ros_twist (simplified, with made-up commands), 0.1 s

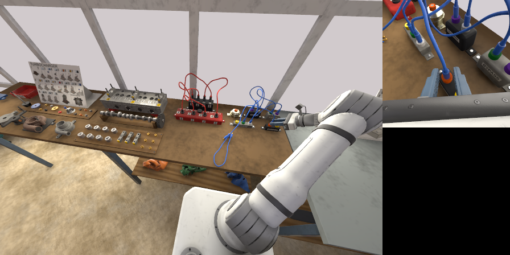R 630 -257 70, 39 66 -64, 86 -52 -1, 26. Base. Head 10 50. Camera 0 163 672, 63 11 -77, 17 -98 0

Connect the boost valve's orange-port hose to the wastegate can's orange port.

twist: {linear: {x: -0.072, y: -0.077, z: 0.132}, angular: {x: -0.21, y: 0.15, z: -0.26}}
gripper: {position: 0.026}
cmd_vel: {linear: {x: 0.000, y: 0.000}, angular: {z: 0.00}}
head: {pan: 0.00, tilt: 0.00}
